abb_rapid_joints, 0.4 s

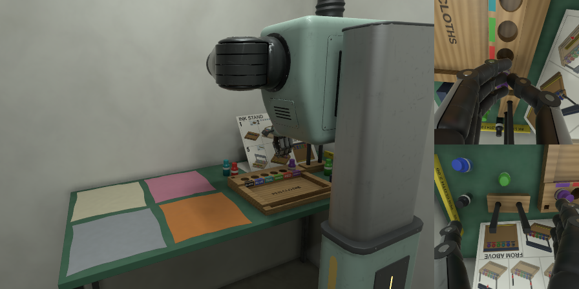R joints 124 72 -125 117 -84 8 41, 427 -409 221, 0 0 -100, -1 100 0, 126, tips 0 -75 145, 23 74 147, 0 74 147, -23 74 147. L joints 93 -14 -106 77 -66 6 2, 448 -190 129, 0 -13 -99, 100 1 0, 0, tips 0 9 144, 23 -2 146, 0 -6 147, -23 -2 145. Torso joints 784. Base. Camera -478 554 490, 88 -41 -26, -43 -90 -3
T_ROB_R: MoveAbsJ [123.7,72.4,-124.5,116.9,-83.7,7.7,41.2], vmax, fine, tool0;
T_ROB_R: g_MoveTo 126.1;
T_ROB_R: Set_thumb [0.0,-75.4,145.1];
T_ROB_R: Set_index [23.0,73.7,146.7];
T_ROB_R: Set_middle [0.0,73.7,146.7];
T_ROB_R: Set_ring [-23.0,73.7,146.7];
T_ROB_L: MoveAbsJ [93.2,-13.9,-106.5,76.6,-66.2,6.4,2.3], vmax, fine, tool0;
T_ROB_L: g_MoveTo 0.0;
T_ROB_L: Set_thumb [0.0,8.7,144.4];
T_ROB_L: Set_index [23.0,-2.3,145.8];
T_ROB_L: Set_middle [0.0,-6.2,146.9];
T_ROB_L: Set_ring [-23.0,-2.3,145.5];
Set_torso [784.0];
Set_base [0.0,0.0,0.0];

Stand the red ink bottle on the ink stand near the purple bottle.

T_ROB_R: Set_thumb [0.0,-75.3,145.1];
T_ROB_R: Set_index [23.0,73.6,146.8];
T_ROB_R: Set_middle [0.0,73.6,146.8];
T_ROB_R: Set_ring [-23.0,73.6,146.8];
T_ROB_L: MoveAbsJ [93.3,-7.2,-104.6,81.5,-68.2,3.9,10.3], vmax, fine, tool0;
T_ROB_L: g_MoveTo 51.3;
T_ROB_L: Set_thumb [0.0,36.7,145.0];
T_ROB_L: Set_index [23.0,-34.6,146.9];
T_ROB_L: Set_middle [0.0,-33.9,146.4];
T_ROB_L: Set_ring [-23.0,-34.5,146.5];
Set_base [-0.1,0.1,0.0];
